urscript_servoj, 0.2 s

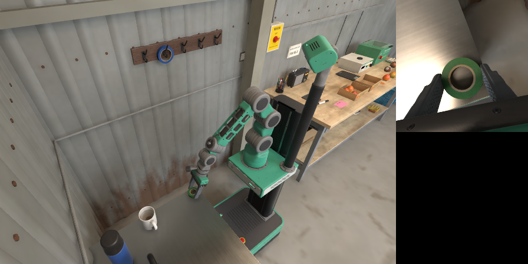R joints 9 -8 32 119 -1 18 -1, 472 -62 21, 33 -4 -94, -14 -99 0, 61. Torso joints 577. Camera 856 561 1075, -43 -64 -64, -82 57 -1
servoj([0.1569, -0.1390, 0.5528, 2.0742, -0.0102, 0.3149, -0.0107])
rq_move(114)
set_torso([0.577])

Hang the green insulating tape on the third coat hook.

servoj([0.1671, -0.1904, 0.5160, 2.0902, -0.0111, 0.3872, -0.0110])
rq_move(137)
